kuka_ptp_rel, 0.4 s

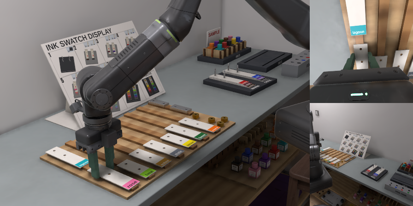R joints -79 66 60 0 53 56, 250 611 27, 0 0 -100, 38 -93 0, 39. Torso joints 466. Base. Camera -626 911 566, 82 -43 -37, -48 -88 -4

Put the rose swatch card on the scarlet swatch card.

PTP_REL {A1 0.01, A2 -0.38, A3 0.00, A4 0.06, A5 0.47, A6 -0.06}
GRIP(29.2)
